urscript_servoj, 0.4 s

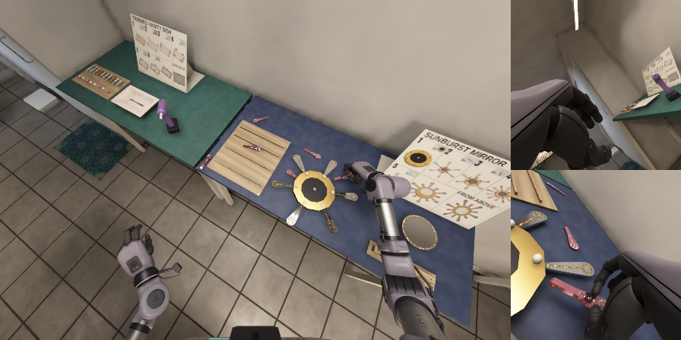R joints 6 32 89 43 -54 -13, 526 -440 35, 9 6 -99, 98 18 9, 8, tips 15 30 108, 22 61 111, 5 45 63, -12 43 56, -28 40 51. L joints -55 24 117 -96 -52 125, 261 400 144, 63 44 -64, -53 -37 -77, 34, tips 15 -22 125, 23 -72 125, 5 -72 125, -11 -40 66, -27 -38 59. Torso joints 634. Base. Head 0 66. Camera 220 0 786, 41 0 -91, 0 -100 0
servoj([0.1005, 0.5517, 1.5531, 0.7461, -0.9383, -0.2324]) # right
rq_move(235) # right
set_thumb([0.015, 0.030, 0.108]) # right
set_index([0.022, 0.061, 0.111]) # right
set_middle([0.005, 0.045, 0.063]) # right
set_ring([-0.012, 0.043, 0.056]) # right
set_little([-0.028, 0.040, 0.051]) # right
servoj([-0.9560, 0.4167, 2.0478, -1.6682, -0.9067, 2.1815]) # left
rq_move(163) # left
set_thumb([0.015, -0.022, 0.125]) # left
set_index([0.023, -0.072, 0.125]) # left
set_middle([0.005, -0.072, 0.125]) # left
set_ring([-0.011, -0.040, 0.066]) # left
set_little([-0.027, -0.038, 0.059]) # left
set_torso([0.634])
set_base([0.000, 0.000, 0.0000])
set_head([0.0009, 1.1501])

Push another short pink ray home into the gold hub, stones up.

servoj([0.0301, 0.6566, 1.4072, 1.4403, -0.6481, -0.7678]) # right
rq_move(255) # right
set_thumb([0.018, 0.046, 0.102]) # right
set_index([0.021, 0.041, 0.095]) # right
set_little([-0.027, -0.038, 0.058]) # left
set_base([0.000, 0.000, -0.0001])
